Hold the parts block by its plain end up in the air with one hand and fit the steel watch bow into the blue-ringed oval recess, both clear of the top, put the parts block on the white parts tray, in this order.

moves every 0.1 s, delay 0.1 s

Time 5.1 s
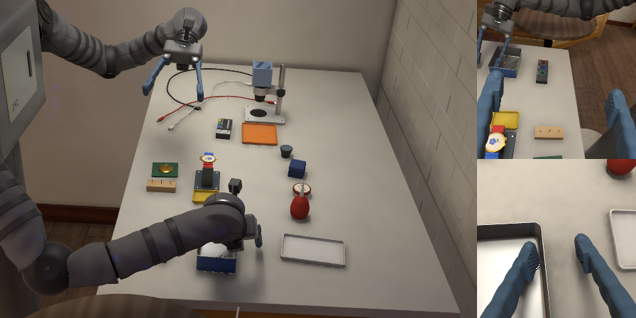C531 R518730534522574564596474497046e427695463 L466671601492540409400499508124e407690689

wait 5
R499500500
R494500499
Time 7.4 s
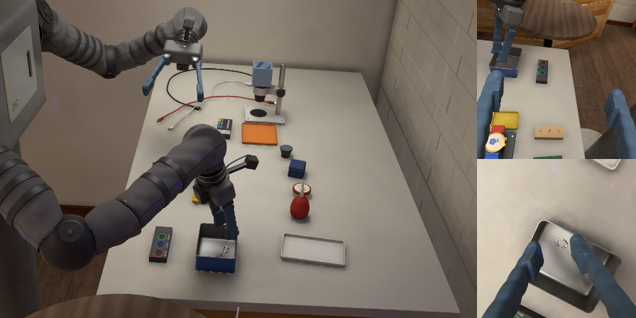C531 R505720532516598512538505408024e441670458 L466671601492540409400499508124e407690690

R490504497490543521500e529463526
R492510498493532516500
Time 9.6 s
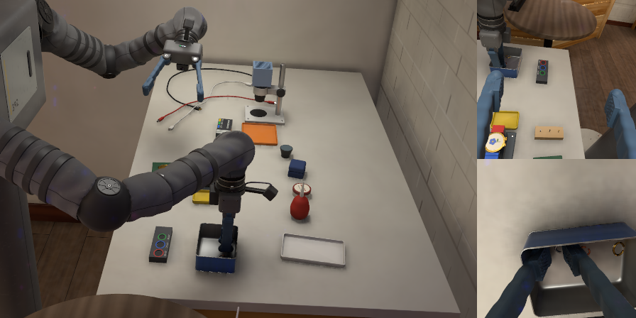C531 R506734533500600498504498400014e451664472 L466671601492540409400499508124e407690690

R500503496
R500503495
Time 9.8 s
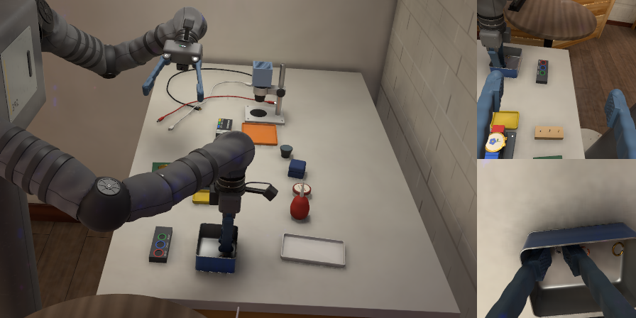C531 R506734533500600498504498400014e451664472 L466671601492540409400499508124e407690690

R500503495
R500503496503500500500
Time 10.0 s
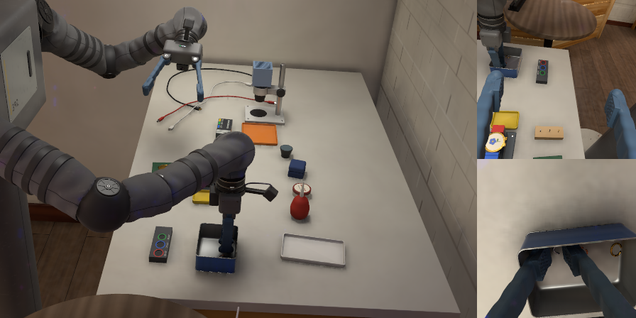C531 R506734532500600498504498400015e450664471 L466671601492540409400499508124e407690690

R499502497510500500500
R499501498513500501500
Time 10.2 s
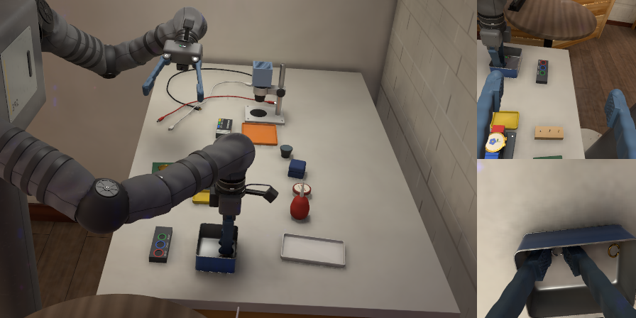C531 R507734532500600501504501400015e450665470 L466671601492540409400499508124e407690689

hold
hold
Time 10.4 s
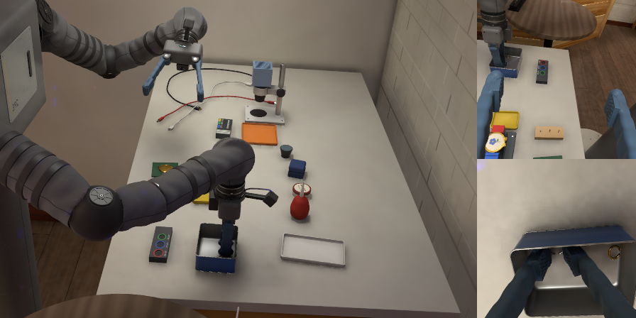C531 R506734531499600509504509401015e448666467 L466671601492540409400499508124e407690690

hold
R500501500
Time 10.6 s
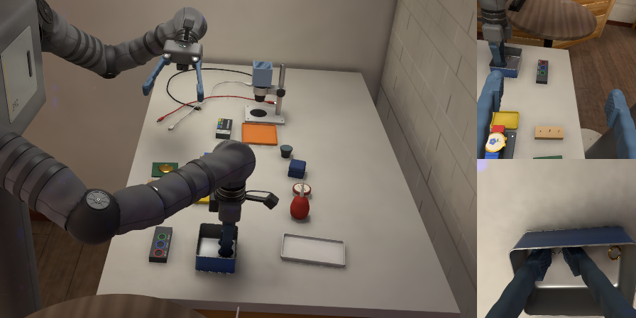C531 R506734531499600510504510401015e447667466 L466671601492540409400499508124e407690690

hold
R500501500500500500485
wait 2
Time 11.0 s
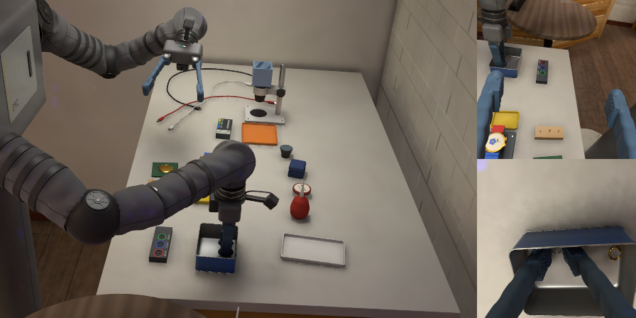C531 R506734531499600510504510401012e447667466 L466671601492540409400499508124e407690689

hold
hold
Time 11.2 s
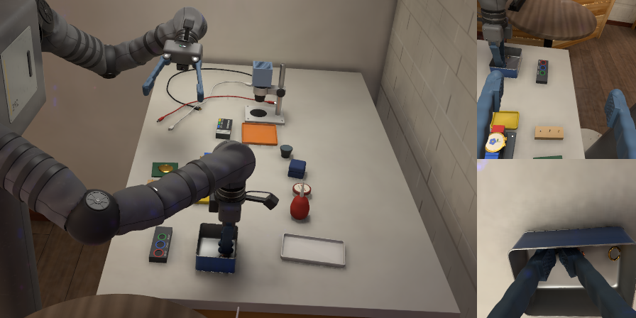C531 R506734531499600510504510401000e447667466 L466671601492540409400499508124e407690690

hold
hold
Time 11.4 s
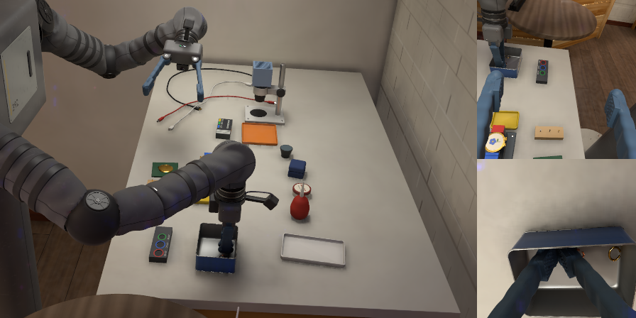C531 R506734531499600510504510401000e447667466 L466671601492540409400499508124e407690690

hold
R500492500
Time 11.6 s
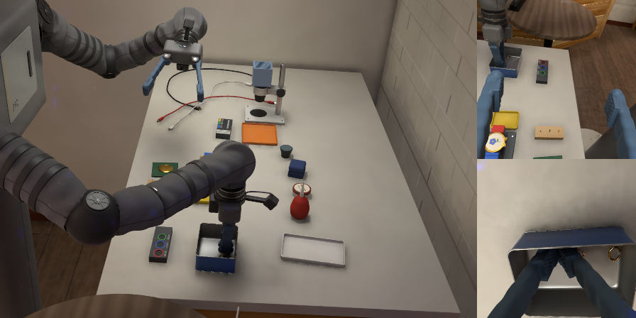C531 R506734531499600510504510401000e447667466 L466671601492540409400499508124e407690690

R499484500499500500524
R495478500496500499500
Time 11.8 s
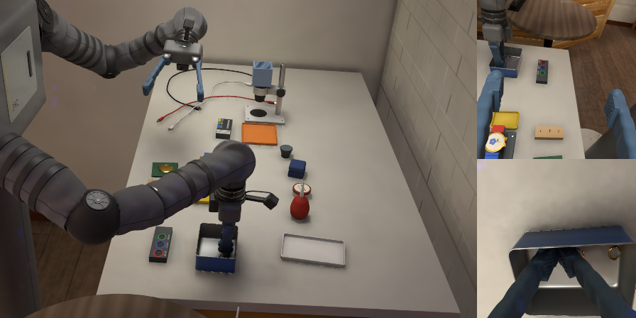C531 R506731531499600509504509401000e447666466 L466671601492540409400499508124e407690690

R490478500493500499500
R488483500492500500500
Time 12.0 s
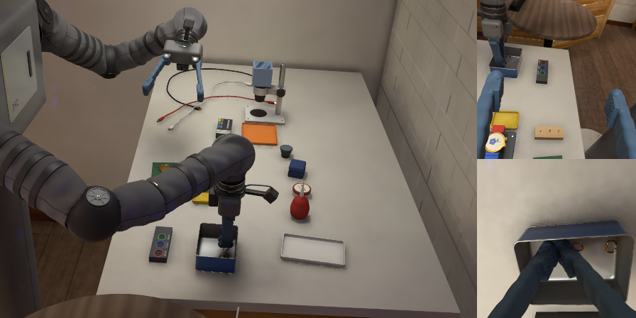C531 R505729531500600507505507400000e448663466 L466671601492540409400499508124e407690690

R490487500493500500500
R494493500
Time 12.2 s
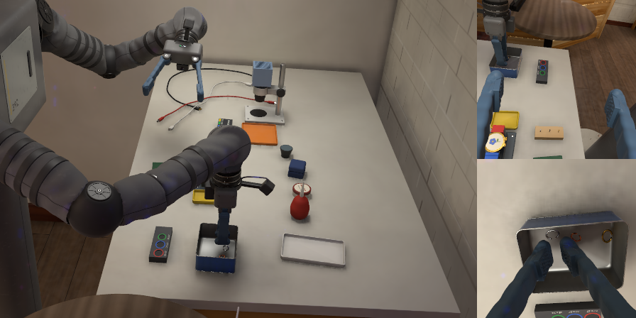C531 R503726531500600502504502400024e449661466 L466671601492540409400499508124e407690690

hold
hold
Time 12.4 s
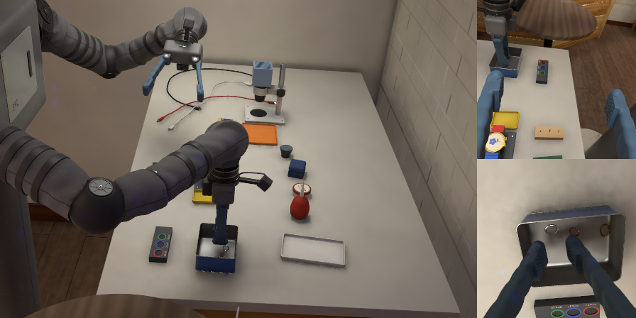C531 R502725531500600501504500400024e449660466 L466671601492540409400499508124e407690690

hold
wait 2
R504505503497501500491
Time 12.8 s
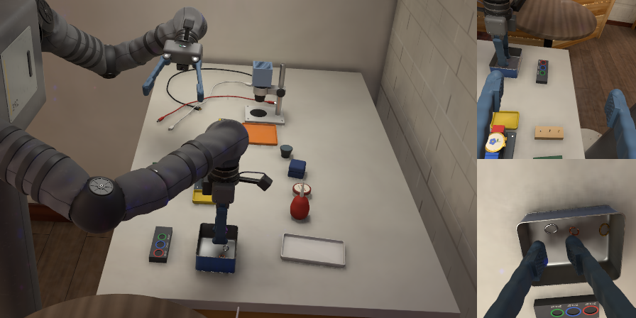C531 R502725531500600500505500400024e449660466 L466671601492540409400499508124e407690690

R507510507495502500500
R510516509493502500500
